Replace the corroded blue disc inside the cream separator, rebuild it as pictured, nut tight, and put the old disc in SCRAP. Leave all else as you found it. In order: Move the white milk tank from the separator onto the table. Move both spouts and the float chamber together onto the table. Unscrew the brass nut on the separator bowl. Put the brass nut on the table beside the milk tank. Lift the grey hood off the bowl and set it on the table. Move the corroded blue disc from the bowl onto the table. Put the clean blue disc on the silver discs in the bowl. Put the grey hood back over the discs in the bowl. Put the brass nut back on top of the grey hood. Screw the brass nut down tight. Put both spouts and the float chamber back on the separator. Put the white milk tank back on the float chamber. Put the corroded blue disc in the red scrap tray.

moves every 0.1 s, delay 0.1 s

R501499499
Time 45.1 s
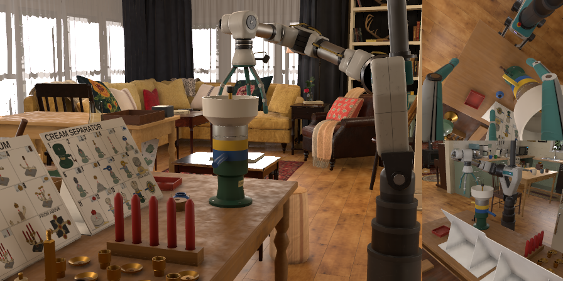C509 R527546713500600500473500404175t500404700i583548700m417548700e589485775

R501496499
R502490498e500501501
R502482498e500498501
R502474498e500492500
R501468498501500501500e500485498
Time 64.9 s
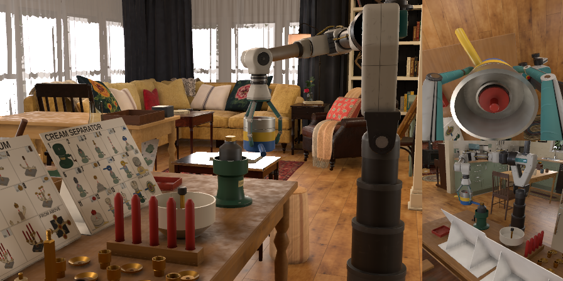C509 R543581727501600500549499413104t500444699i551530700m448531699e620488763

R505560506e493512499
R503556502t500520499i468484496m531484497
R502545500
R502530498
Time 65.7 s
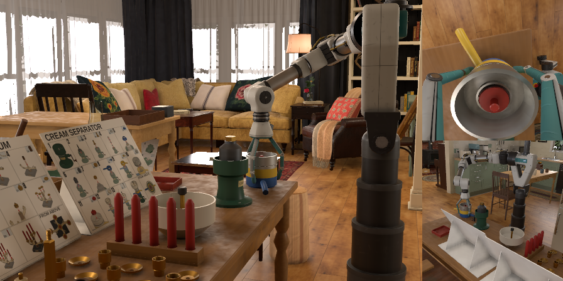C509 R544609729501600500549500413104t500444699i551530699m448531699e615495762

R501500499t500515499i476488498m523488498
Rt500505500i492496500m508496500
R501499498500501500500t500499500i501500500m499500500
Rt500499500i501501500m499501500
Rt500498500i501501500m499501500
R501497499500501500500t500498500i501501500m498501500
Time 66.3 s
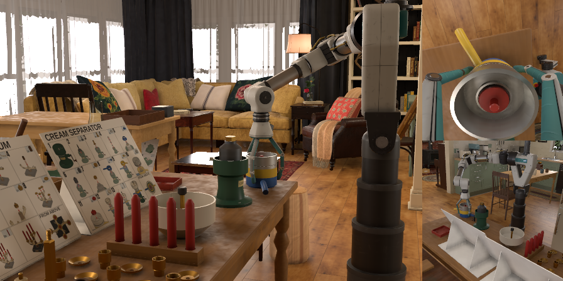C509 R544609729501600500549500413109t500442699i553531699m446532699e615495762

R501488499500500500500t500493500i504503500m496502500
R500475499500499500500t500488500i509505500m491504500
R500458499t500489500
R500445499i504502500m496501500
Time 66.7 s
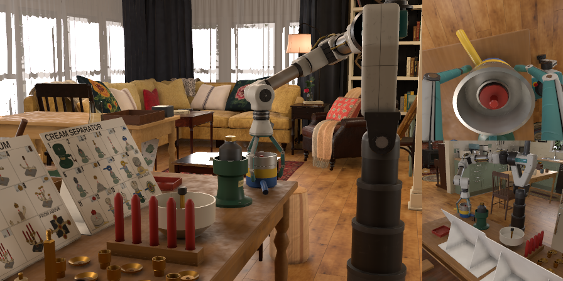C509 R544606729501600500549499413122t500434699i558534699m441535699e616494762

R500437499t500499500
R500434497500500500500m501499500
R496438491500502500500m501500500
R492444482500506500500e494486500
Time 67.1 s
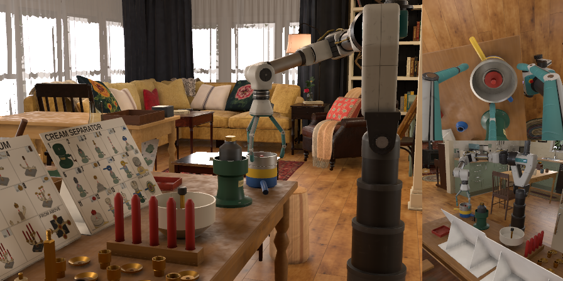C509 R544587729500600500549500413131t500428699i562536699m438536699e622489763

R485455468500512499500e478488500
R478465457500517499500e463492498
R475473449500520499500
R473476445500522500500
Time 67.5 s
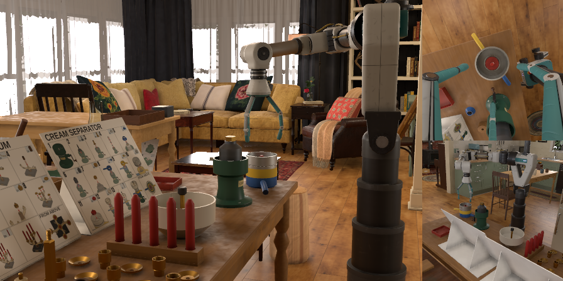C509 R539570721500600500539500408131t500429699i562536699m438536699e616485763

R472477444500523500500
R472477444500523500500
R472478444500522500500e445492483
R472478444500522500500e446490480
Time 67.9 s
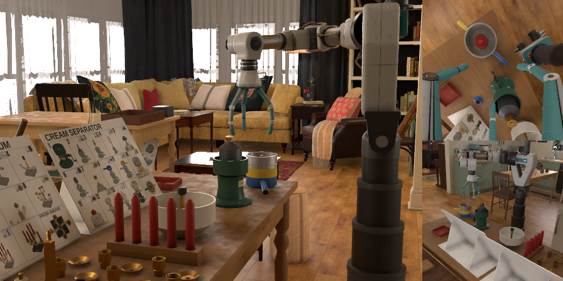C509 R530562702500600500513500401131t500429699i562536699m438536699e596484759

R472477444500522500500e447489477
R473478445500522500500e448490473
R476482450500521500500
R480488459500518500500
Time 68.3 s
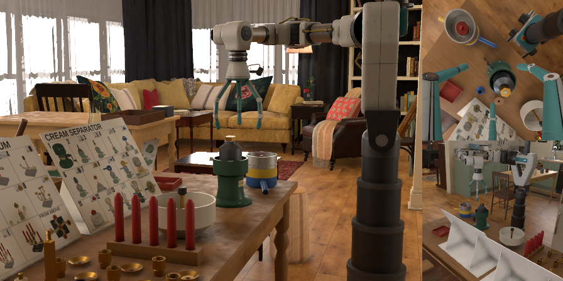C509 R520555684501600500487500401131t500429699i562536699m438536699e576480751

R488500472500515501500
R494509484500511501500
R498510493500507501500
hold
